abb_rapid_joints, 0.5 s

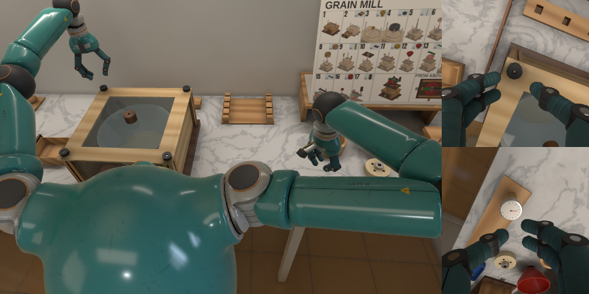R joints 93 134 -85 142 96 -79 -2, 226 -460 1020, 9 -16 -98, 87 49 0, 15, tips 0 -17 145, 12 15 146, -12 16 147. L joints 108 47 -76 43 -82 104 -59, 609 265 1121, 0 0 -100, 20 -98 0, 34, tips 0 26 146, 12 -25 147, -12 -25 146. Torso joints 479. Base. Camera -261 -201 1667, 66 4 -75, -2 -100 -6
T_ROB_R: MoveAbsJ [92.7,134.5,-85.2,141.9,95.6,-79.1,-1.7], vmax, fine, tool0;
T_ROB_R: g_MoveTo 14.6;
T_ROB_R: Set_thumb [0.0,-16.6,145.3];
T_ROB_R: Set_index [11.5,14.8,146.4];
T_ROB_R: Set_middle [-11.5,15.5,146.7];
T_ROB_L: MoveAbsJ [107.9,46.8,-75.7,42.6,-82.0,103.5,-58.8], vmax, fine, tool0;
T_ROB_L: g_MoveTo 34.1;
T_ROB_L: Set_thumb [0.0,26.1,145.6];
T_ROB_L: Set_index [11.5,-25.2,146.8];
T_ROB_L: Set_middle [-11.5,-25.0,146.4];
Set_torso [478.6];
Set_base [0.0,0.0,0.0];

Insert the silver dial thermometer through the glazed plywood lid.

T_ROB_R: g_MoveTo 0.0;
T_ROB_R: Set_thumb [0.0,-10.3,145.3];
T_ROB_R: Set_index [11.5,8.5,146.6];
T_ROB_R: Set_middle [-11.5,9.4,146.8];
T_ROB_L: MoveAbsJ [107.8,47.0,-75.7,43.0,-82.0,103.4,-58.6], vmax, fine, tool0;
T_ROB_L: g_MoveTo 34.5;
T_ROB_L: Set_thumb [0.0,25.9,145.6];
T_ROB_L: Set_index [11.5,-25.0,146.8];
T_ROB_L: Set_middle [-11.5,-24.8,146.3];
